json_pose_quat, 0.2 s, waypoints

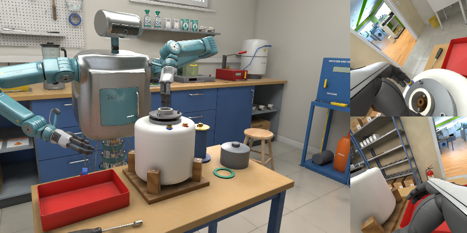R 365 -211 868, 6 89 -46, 100 -6 1, 74, tips 15 2 124, 21 92 125, 4 92 125. L 481 72 1048, 0 0 -100, -87 50 0, 77, tips 15 -1 124, 21 -93 125, 4 -93 125. Base. Camera 1331 -402 1243, -82 51 -26, 52 86 3
{"right": {"position": [0.365, -0.211, 0.868], "rotation": [0.354, -0.618, -0.589, -0.384], "gripper": 0.074, "thumb": [0.015, 0.002, 0.124], "index": [0.021, 0.092, 0.125], "middle": [0.004, 0.092, 0.125]}, "left": {"position": [0.481, 0.072, 1.048], "rotation": [0.002, -0.500, 0.866, -0.001], "gripper": 0.077, "thumb": [0.015, -0.001, 0.124], "index": [0.021, -0.093, 0.125], "middle": [0.004, -0.093, 0.125]}, "base": [0.000, 0.000, 0.000]}

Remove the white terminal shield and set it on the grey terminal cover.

{"right": {"position": [0.365, -0.212, 0.868], "rotation": [0.353, -0.618, -0.588, -0.385], "thumb": [0.015, 0.003, 0.124], "index": [0.021, 0.092, 0.126]}, "left": {"rotation": [0.000, -0.500, 0.866, 0.000]}}
